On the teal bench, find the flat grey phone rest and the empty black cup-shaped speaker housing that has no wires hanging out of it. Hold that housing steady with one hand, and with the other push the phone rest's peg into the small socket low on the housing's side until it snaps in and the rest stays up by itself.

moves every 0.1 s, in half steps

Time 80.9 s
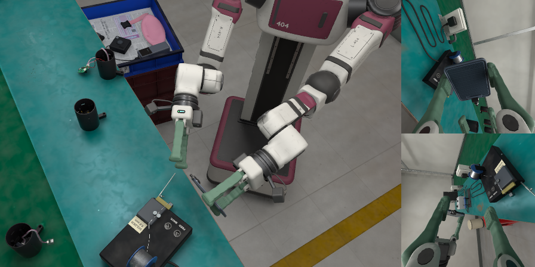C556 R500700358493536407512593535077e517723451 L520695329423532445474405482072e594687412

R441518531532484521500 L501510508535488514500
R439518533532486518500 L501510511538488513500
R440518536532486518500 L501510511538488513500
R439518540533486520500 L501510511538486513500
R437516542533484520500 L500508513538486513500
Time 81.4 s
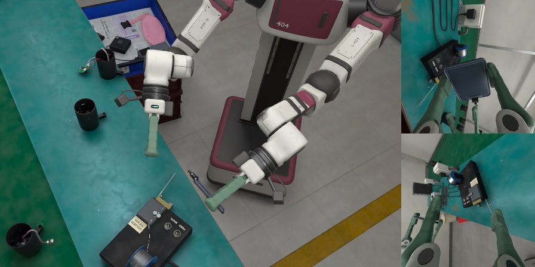C556 R483706368496561421489578561100e494713456 L520698332424540449491415447072e594687412

R436514543533484517500 L500508513537486512500
R435512548533484517500 L500510513537486512500
R434512552532484518500 L501510514538486513500
R433510556533484517500 L501508514537486515500
R433508559531482515500 L501508514535486514500
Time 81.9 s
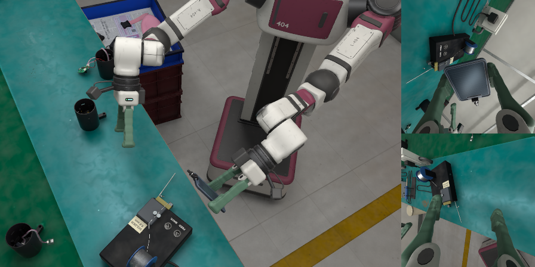C556 R465709381495582443466553578100e481700461 L520701336425548454510439421072e593687412

R432508563531482515500 L501508514537486512500
R430510569534482515500 L501508514537486512500
R429512571533482514500 L503506513537486512500
R429514574533482514500 L504508514538486513500
R431518578533482514500 L504506514537486512500
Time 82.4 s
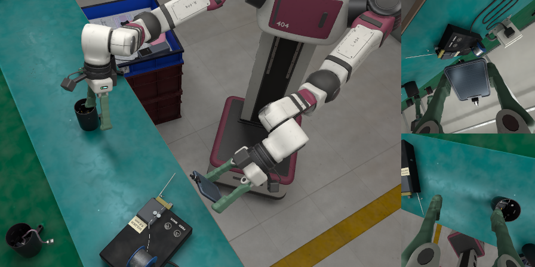C556 R445713400492595469446522581100e475691466 L520703340425553462528473408072e594687412

R434524577531480513500 L504506511537486512500
R445526566525484510500 L502504510531488510500
R461522548518490507500 L501504508522492508500
R478514526509494505500 L501502506512494505500
R492506509505498504500 L502500501504498501500
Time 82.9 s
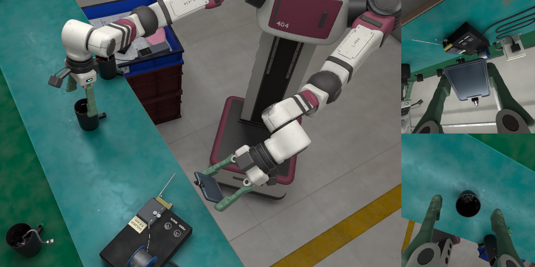C556 R432718415488598486435502576100e473689469 L521704342424556467538498408072e595687411

hold
hold
hold
R502500501
hold
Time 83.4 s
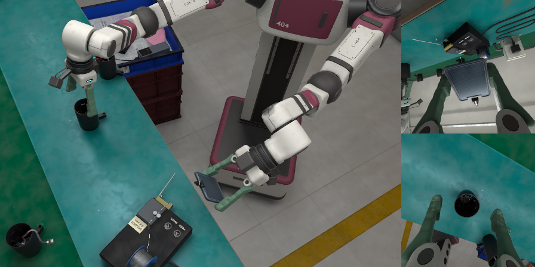C556 R432719415487598487435501576100e473689468 L521704342424556468538498408072e595687411

hold
R500500500 L502500501
hold
hold
R500506500500500500490 L500500503507498504500
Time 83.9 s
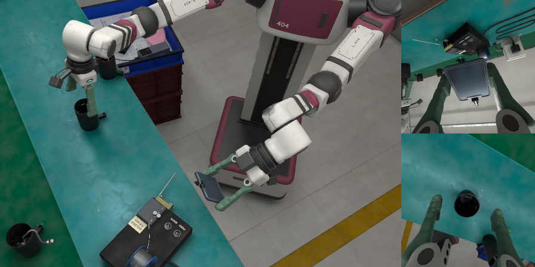C556 R432719415486598487435501576100e473689468 L521704342424556468538498408072e595687411

R500516500 L501502506516494506500
R501528498501502498500 L502504510525490508500
R501536498503504500500 L503504513532486511500
R500536500503504500500 L503506513537484512500
R500532500 L503506513540486512500
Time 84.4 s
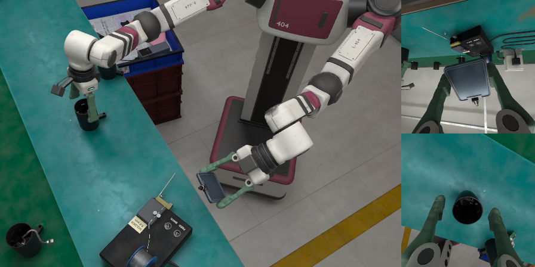C556 R432726415487599489437500577090e475693467 L521705345422557473547525415072e596688411

R500522500500502500500 L504504514540486512500
R500512500 L504504514538486511500
L504504511531488510500
L501502508522492508500
L501500506512496505500
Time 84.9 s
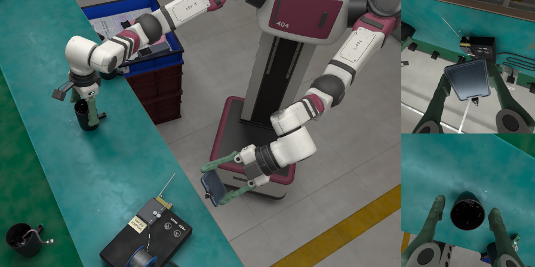C556 R432730415487599489437500578090e476695467 L522707348419556482552554433072e597689410

hold
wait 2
R502500501500500500460
R502500501500500500460
R500498500500500500460 L500500500
hold
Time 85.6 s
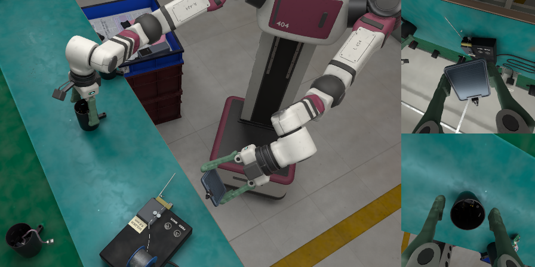C556 R432730415487599489437500578087e475695467 L522707348419556482552555435072e597689410

R500500500500500500460
R500500500500500500460
R502500501500500500460
R502500501500500500460
R500500500500500500490
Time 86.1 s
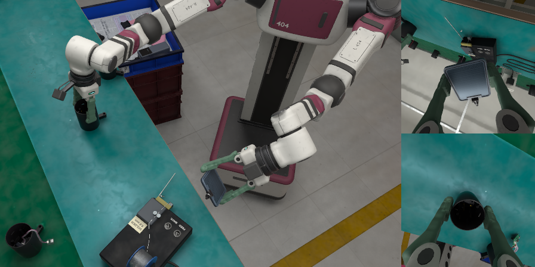C556 R432730415487599489437500578060e475695468 L522707348419556482552555434072e597689410

R500500500500500500490
R500500500500500500490
hold
R500496500 L502500501504498501500
R500488500 L502500504510496503500
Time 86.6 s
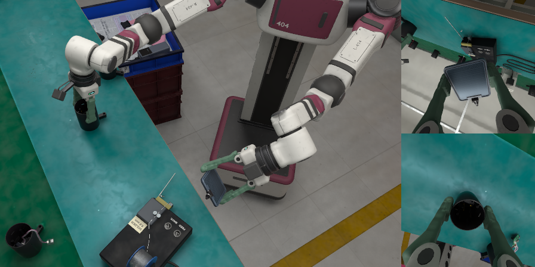C556 R432730415487599490437500578060e475695467 L522707348419556482552556436072e598690410

R503478497 L502502507519492505500
R506472492500502500500 L502502510529488509500
R515472479500504500500 L504502511535486511500
R523482462500506500500 L504504511537486512500
R530492447500508500500 L504504511538486513500
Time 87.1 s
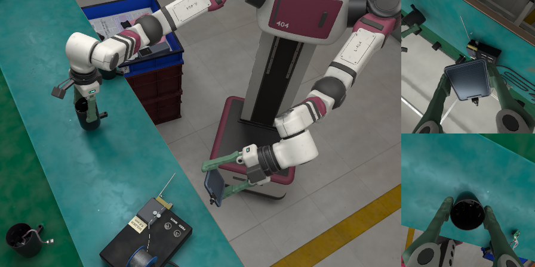C556 R435724411487599490440500580060e477693462 L522708351416553488553575459072e599692410

R535498441499508502500 L504504511540486512500
R540498442499510502500 L503504513540486512500
R540498445500510500500 L503502513540486512500
R543498447500508500500 L503502513540486512500
R546498447500508500500 L502500510537486512500
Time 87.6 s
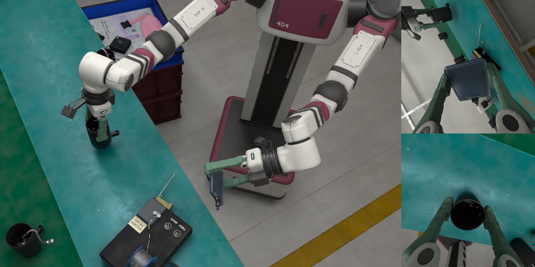C556 R446724395486599491447500585060e487692446 L523709354411546494546589498072e602695410

R548498448500510500500 L502502510537488512500
R549496453500510500500 L504502511540488512500
R551494454500508500500 L502502510540486512500
R554492456500508500500 L502502510540486512500
R556492458500510500500 L502500510538488511500
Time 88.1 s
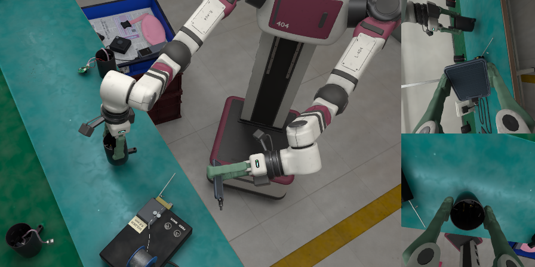C556 R459723382485599493454500589060e498690435 L523709356407537498534587537072e604700411

R556490460500510500500 L504502508538488511500
R557488462500508500500 L504502508540486512500
R559490463500508500500 L504502508540486512500
R559490466500508500500 L502500507538488513500
R559488466500508500500 L502500507538488513500
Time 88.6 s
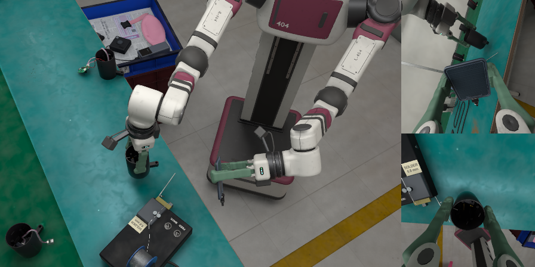C556 R475720371484599494462499593060e509686426 L524710358404527498518569570072e606705414

R559490469498508499500 L502502507538488511500
R563492471498508499500 L502502507538488511500
R564494472500510500500 L502502507540488512500
R564498472500510500500 L503502505538488513500
R562506476500508500500 L505504504540488512500
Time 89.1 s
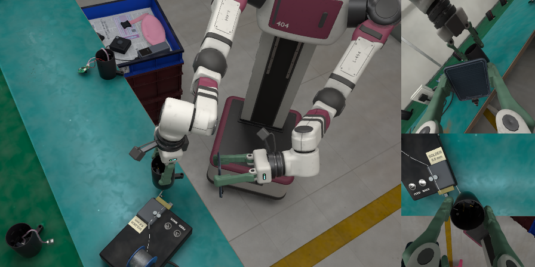C556 R493719363484599495470500596060e521682421 L524711360402517495502540592072e607710417

R559516479499508502500 L505502504540488512500
R550526484497508500500 L502502504538490513500
R536534491498506499500 L499504504537490515500
R519534495 L492508504529492519500
R507530498 L479516503518496522500
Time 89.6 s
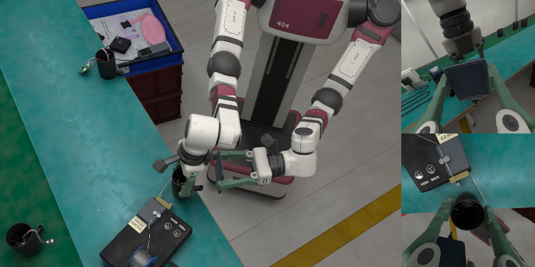C556 R504726359484599496476500597060e529683419 L524712361401506489490505599072e608715422

R503522500500500500500 L473520501508498522500
R500514500 L473520498502498520500
R500506500 L477518497499496514500
R500504500 L485512496
L493506496499498502500
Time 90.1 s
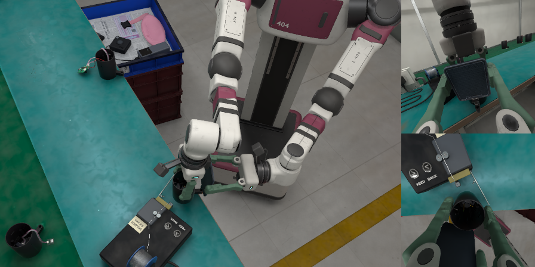C556 R504730359484599496476500597060e529683420 L518717360401491487487500599072e607711419

hold
hold
hold
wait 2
L497500500501504498500
L496502502501506496500
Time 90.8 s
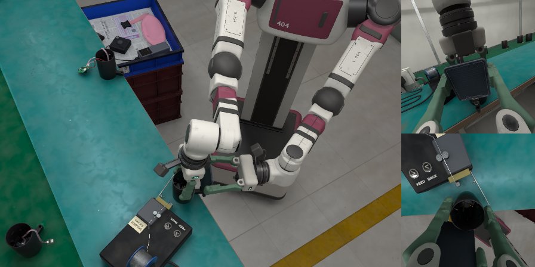C556 R504730359484599496476500597060e529683420 L517717360401491488488500599072e607710417

L499504502
L500504500
L500506500
hold
hold
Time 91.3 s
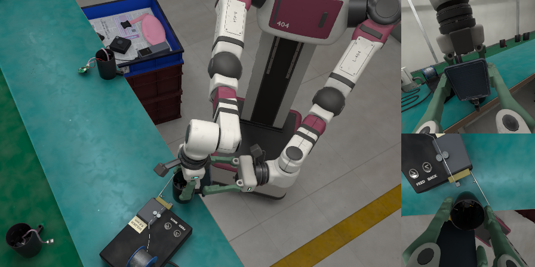C556 R504730359484599496476500597060e529683420 L517718361401492489489500599072e606709417

L501502498
hold
L503504500
hold
hold
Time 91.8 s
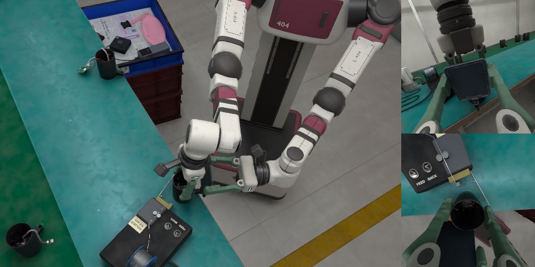C556 R505730359483599496476500597060e529683420 L518718361401492489489500599072e607709417

L496506499501500493500
L491506498502500488500
L488508498503500487500
L488502498501500486500
L490502500502500488500
